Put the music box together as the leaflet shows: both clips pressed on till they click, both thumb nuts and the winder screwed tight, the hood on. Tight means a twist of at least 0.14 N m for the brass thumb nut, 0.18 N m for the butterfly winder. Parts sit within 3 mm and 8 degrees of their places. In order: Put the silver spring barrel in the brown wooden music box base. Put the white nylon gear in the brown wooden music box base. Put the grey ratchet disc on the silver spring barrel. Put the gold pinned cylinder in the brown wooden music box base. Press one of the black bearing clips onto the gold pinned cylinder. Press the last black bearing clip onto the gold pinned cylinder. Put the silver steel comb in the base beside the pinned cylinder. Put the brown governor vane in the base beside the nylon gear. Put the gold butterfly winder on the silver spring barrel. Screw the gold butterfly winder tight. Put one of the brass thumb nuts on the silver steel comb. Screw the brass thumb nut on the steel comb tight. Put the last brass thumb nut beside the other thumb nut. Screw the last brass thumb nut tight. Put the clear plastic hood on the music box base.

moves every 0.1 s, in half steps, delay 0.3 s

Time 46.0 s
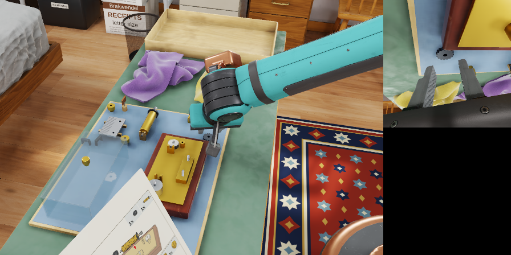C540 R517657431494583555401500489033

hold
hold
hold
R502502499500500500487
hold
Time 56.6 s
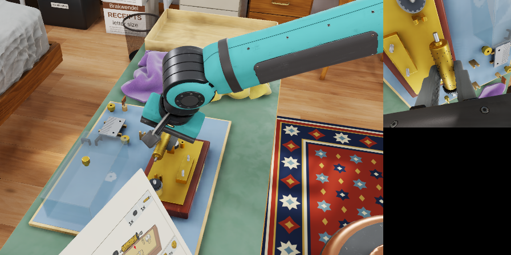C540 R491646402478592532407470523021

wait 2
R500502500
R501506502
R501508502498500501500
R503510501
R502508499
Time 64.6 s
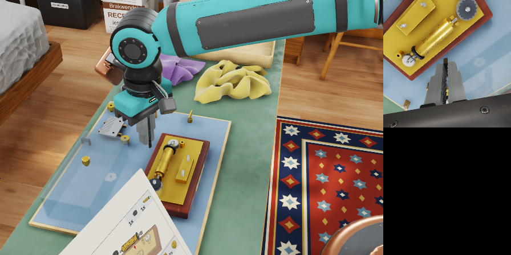C540 R483639401500600500437500423005

R522518453500456500500
R518522463498464501500
R513526473498476501500
R506520487498488501500
R505510495
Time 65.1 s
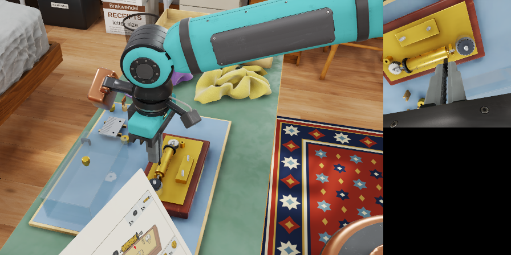C540 R488642390500600501467500405005

R502502499500498500500
hold
hold
hold
R502504501500498500500
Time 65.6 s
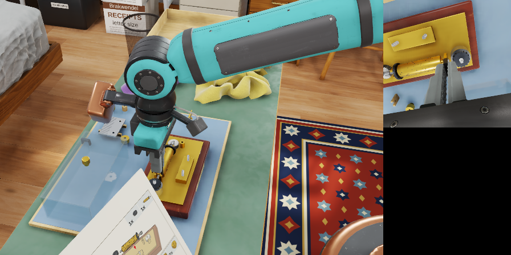C540 R489645387500600500475500403005

R505506503
R503510503
R502510501500498500500
R502510501
R502508500
R502508501
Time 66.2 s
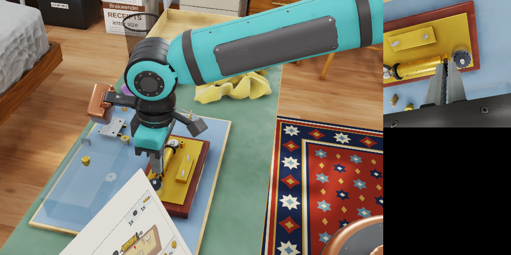C540 R489646388500600500476500403005

R502508500
R502508501
R502508500
hold
hold
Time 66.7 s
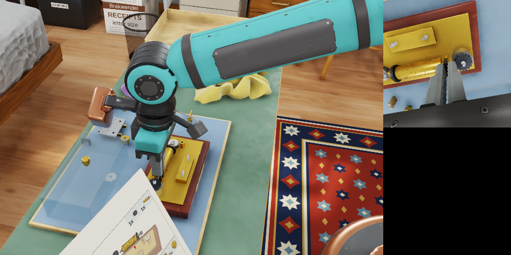C540 R489648388500600500477500403005

R502502501
hold
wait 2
R502506500
R502510500
R502516500
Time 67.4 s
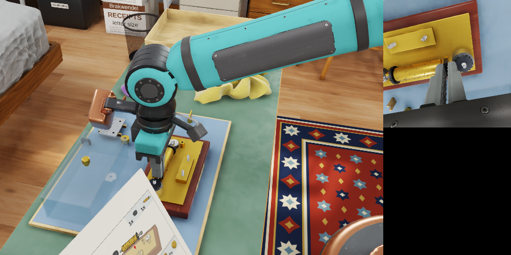C540 R489649388500600500477500403005

R502520500
R502524500
R502528500
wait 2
R502518501
R502510501
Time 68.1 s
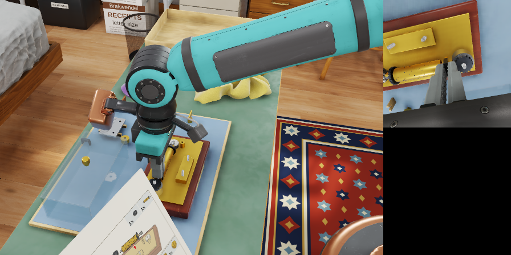C540 R489649388499600500477500403005

R502506501
R502504500
R502502500
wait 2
R502502501500500500510
hold
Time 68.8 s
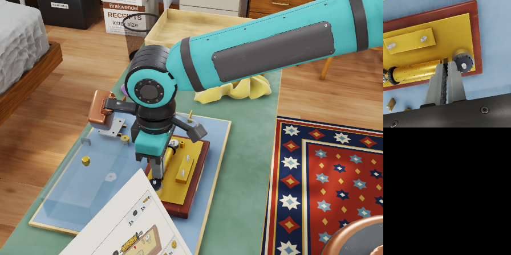C540 R489649388500600500477500403005

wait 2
R502498501
R502490501
R502484516500494500500
R504482542500482500500
R504486571500470500503
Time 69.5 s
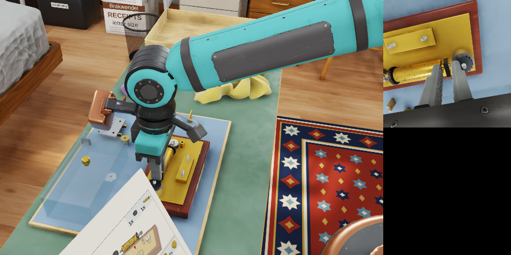C540 R489649388500600500477500403015

R502492587500462500500
R501496593500458500503
R497498590500456500500
R493500586500456500504
R489500579500456500500
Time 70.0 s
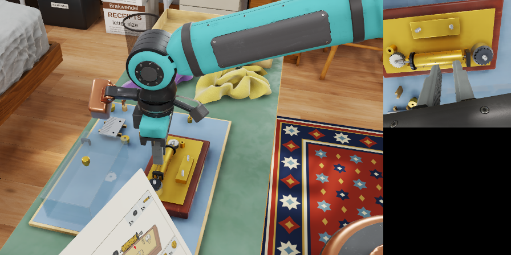C540 R489646398500600500492500400018

R484502573502456500504
R479502565502456502500
R471502558501458502503
R465504551500458500500
R459502541500458500504
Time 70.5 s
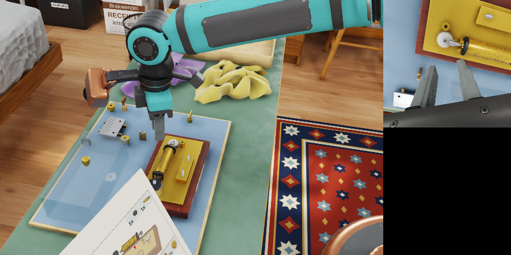C540 R487646417501600500526500404029

R451504531500456500500
R445504523500456500503
R437506515500456500500
R431508506500458500500
R425508499501458501500
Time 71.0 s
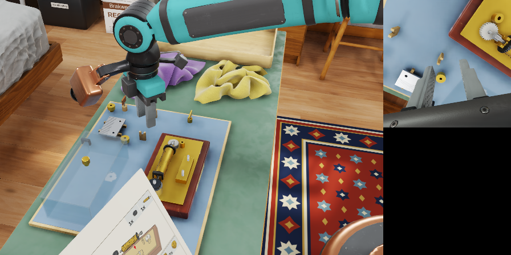C540 R479646427500600500557500418036

R421510492501458501500
R416510487500456500500
R414514484500458500500
R413518481500458500500
R424522482499464503500
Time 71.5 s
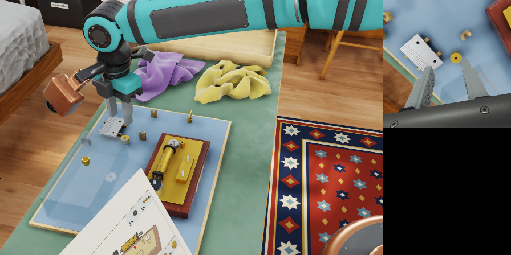C540 R461648429500600500583500444039

R442524485498474501500
R467520491500484500500
R484512497
hold
hold
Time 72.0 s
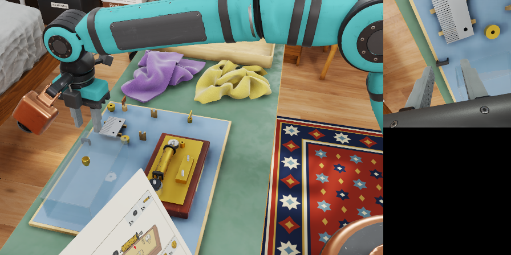C540 R445652425500600500594500467039

hold
R504512499499502502500
R506522498499504502500
R506532500
R503534501500504500500
R503530501
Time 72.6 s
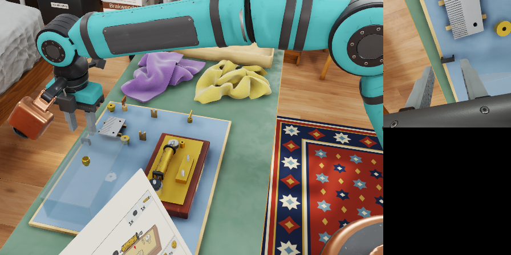C540 R443654425500600500595500470039

R502524499
hold
hold
hold
R503500501500500500474
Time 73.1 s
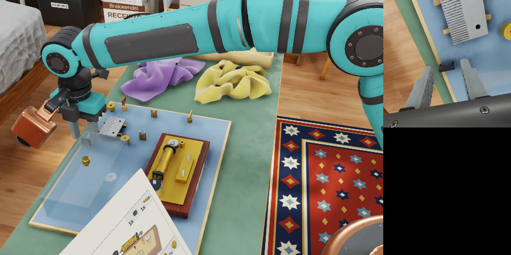C540 R443660425500600500595500468039

hold
hold
hold
hold
hold
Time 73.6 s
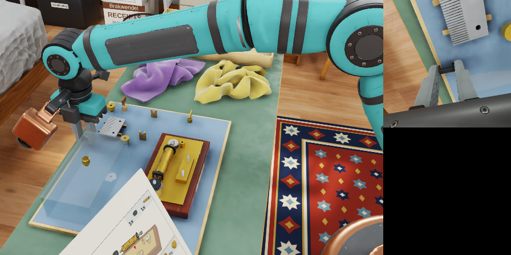C540 R444661425500600500595500468022

R502488499
R509474501
R534452505
R564438508500498500500
R594436508500496500500
R611450505500494500500
R620466494500494500500
R623476484500494500500
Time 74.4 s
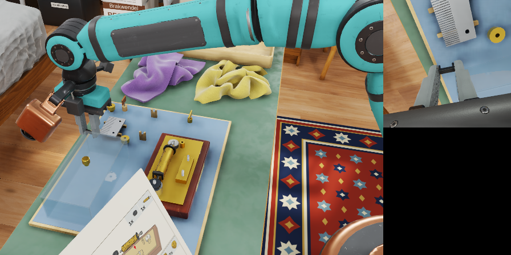C540 R448654425500600500595500468022

R620482467
R616488455499494498500
R608494441
R599498437500494500500
R576502444
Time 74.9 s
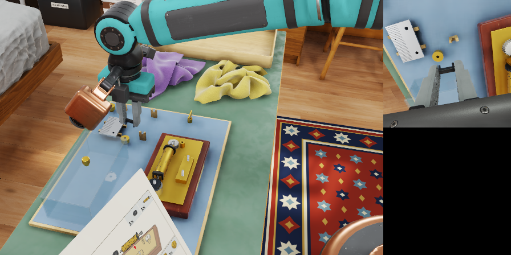C540 R474646423499600500596501472022

R555506459
R530506478498498499500
hold
R503502497
hold
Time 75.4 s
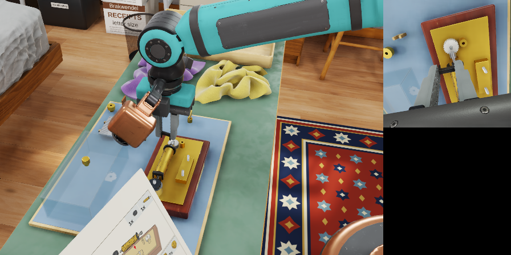C540 R493645411499600500597501475022

hold
hold
R502504500
R502506500502502500500
R502510500
R502510500
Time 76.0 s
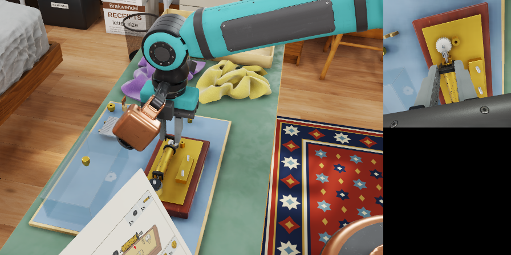C540 R495646410500600499597500476022

R502510500
R502508500
R502508500
R502510500
R502510501
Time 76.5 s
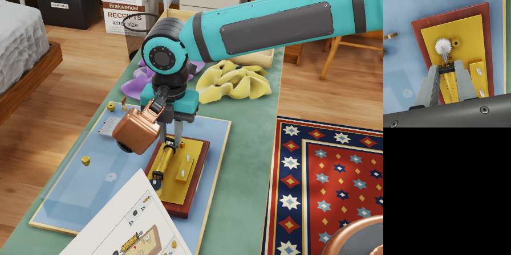C540 R495648410500600500597500475022

R502510501
hold
hold
hold
R500506500
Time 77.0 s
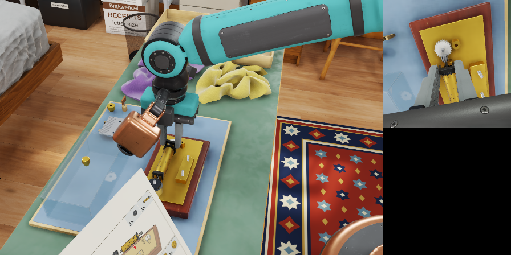C540 R495650410500600500597500475022

R500514500
R502518500
R502520500
R502526500
R502530500
hold
